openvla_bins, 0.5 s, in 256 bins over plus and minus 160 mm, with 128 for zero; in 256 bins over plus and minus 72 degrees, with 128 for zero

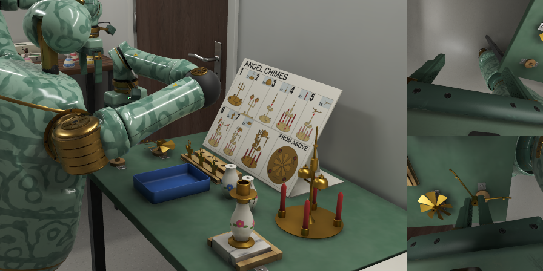R -212 -9 1546, -1 94 35, -78 21 -58, 13. L -355 -192 1757, -1 94 35, 54 30 -79, 110. Base. Camera 636, 1 -94 -35

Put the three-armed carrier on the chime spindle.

201 111 69 128 129 128 0 128 128 128 128 128 128 255 128 128 128
